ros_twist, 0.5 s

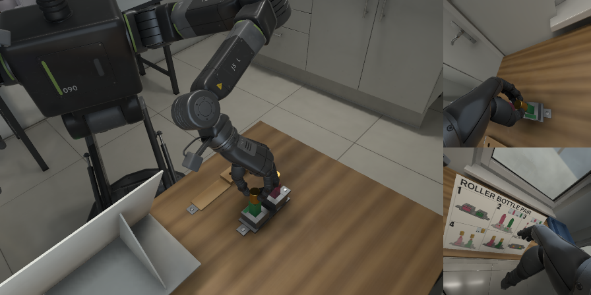R 453 -138 284, 0 0 -100, 100 0 0, 96, tips 15 -12 123, 21 106 124, 4 106 125, -13 107 122, -28 104 102. L 549 286 100, 0 0 -100, -54 -84 0, 13, tips 16 -33 124, 24 -61 125, 6 -61 125, -10 -40 61, -20 -39 55. Base. Camera 944 115 641, -70 20 -69, 35 93 -9

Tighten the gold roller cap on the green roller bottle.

right_twist: {linear: {x: 0.000, y: 0.001, z: 0.000}, angular: {x: 0.00, y: 0.00, z: 0.00}}
right_gripper: {position: 0.096}
right_thumb: {thumb_x: 0.000, thumb_y: 0.000, thumb_z: 0.000}
right_index: {index_x: 0.000, index_y: 0.000, index_z: 0.000}
right_middle: {middle_x: 0.000, middle_y: 0.000, middle_z: 0.000}
right_ring: {ring_x: 0.000, ring_y: 0.000, ring_z: 0.000}
right_little: {little_x: 0.000, little_y: 0.000, little_z: 0.000}
left_twist: {linear: {x: -0.002, y: 0.003, z: 0.001}, angular: {x: -0.02, y: -0.01, z: -1.82}}
left_gripper: {position: 0.000}
left_thumb: {thumb_x: -0.002, thumb_y: 0.011, thumb_z: 0.006}
left_index: {index_x: 0.000, index_y: -0.008, index_z: 0.004}
left_middle: {middle_x: 0.001, middle_y: -0.007, middle_z: 0.004}
left_ring: {ring_x: 0.000, ring_y: -0.002, ring_z: -0.005}
left_little: {little_x: -0.001, little_y: -0.002, little_z: -0.004}
cmd_vel: {linear: {x: 0.000, y: 0.000}, angular: {z: 0.000}}
